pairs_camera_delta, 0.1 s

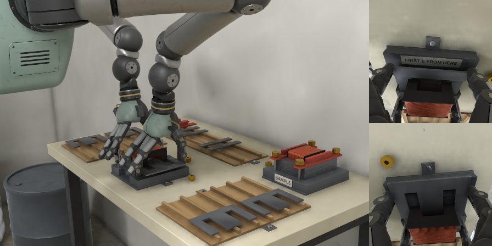R -61 105 1230, -5 93 37, -83 16 -54, 113, tips 0 -67 146, 23 103 129, 0 64 148, -23 103 129. L -129 81 1326, 13 99 9, 83 -16 53, 113, tips 0 67 146, 23 -101 131, 0 -64 147, -23 -101 131. Base. Camera 470, -3 -96 -27

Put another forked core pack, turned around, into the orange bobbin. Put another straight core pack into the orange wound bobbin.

R: position x=-3 y=+0 z=+4 grip=-15 thumb thumb_x=+0 thumb_y=+41 thumb_z=+0 index index_x=+0 index_y=+0 index_z=+0 middle middle_x=+0 middle_y=-60 middle_z=-7 ring ring_x=+0 ring_y=+0 ring_z=+0 | L: position x=+2 y=+4 z=-2 rotation rx=-0.3 ry=+0.1 rz=-0.1 grip=-15 thumb thumb_x=+0 thumb_y=-41 thumb_z=+1 index index_x=+0 index_y=-1 index_z=-1 middle middle_x=+0 middle_y=+61 middle_z=-7 ring ring_x=+0 ring_y=-1 ring_z=-1 | base forward=+0 left=+0 turn_left=+0.0
